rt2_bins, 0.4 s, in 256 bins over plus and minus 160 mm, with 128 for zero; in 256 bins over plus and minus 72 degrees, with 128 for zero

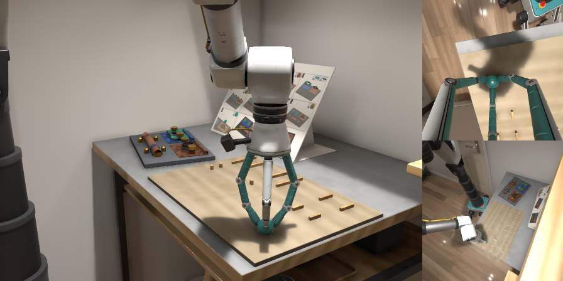R 299 -530 29, 0 0 -100, 82 57 0, 25, tips 0 -19 198, 16 10 199, -16 9 198. Base. Camera -274 -927 406, 69 66 -29, 69 -73 -1

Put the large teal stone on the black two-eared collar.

0 146 165 159 128 128 128 241 128 128 128 128 128 128 128 128 128 128 128 128
